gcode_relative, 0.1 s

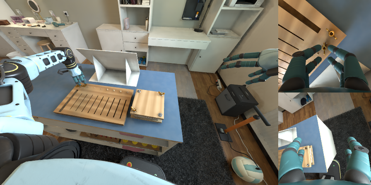R 554 -283 1092, 51 27 -82, -7 -93 -35, 112, tips 19 -66 131, 19 66 131, -19 66 131, -19 -66 131. L 491 581 851, 0 0 -100, 74 67 0, 15, tips 18 16 131, 19 -16 131, -19 -16 131, -19 16 131. Base. Head 17 50. Camera 127 23 1331, 62 19 -76, 29 -96 0

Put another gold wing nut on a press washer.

T2 G91 G1 X-0.3 Y-0.5 Z-3.3 A0.0 B0.0 C0.2 S15.1
